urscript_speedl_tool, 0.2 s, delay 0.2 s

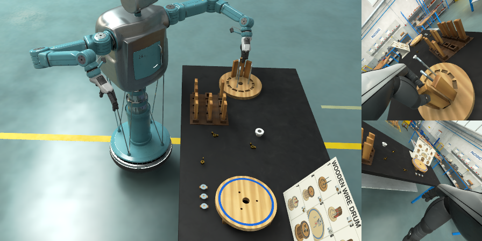R -312 1054 1213, 0 100 0, 69 0 -72, 96, tips 15 -12 123, 21 106 124, 4 106 125. L 405 1167 1744, 0 100 -6, -6 6 100, 4, tips 15 -31 124, 17 -56 126, 7 -45 62. Base. Camera 2157, 2 69 72, 100 -2 0

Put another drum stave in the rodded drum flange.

speedl(in_tool([0.000, 0.000, 0.000, 0.00, 0.00, 0.00]), a=5) # right
rq_move(0) # right
set_thumb([0.000, 0.000, 0.000]) # right
set_index([0.000, 0.000, 0.000]) # right
set_middle([0.000, 0.000, 0.000]) # right
speedl(in_tool([0.001, 0.002, 0.012, 0.00, 0.00, 0.00]), a=5) # left
rq_move(255) # left
set_thumb([0.000, 0.000, 0.000]) # left
set_index([0.000, 0.000, 0.000]) # left
set_middle([0.000, 0.000, 0.000]) # left
set_base([0.000, 0.000, 0.00])
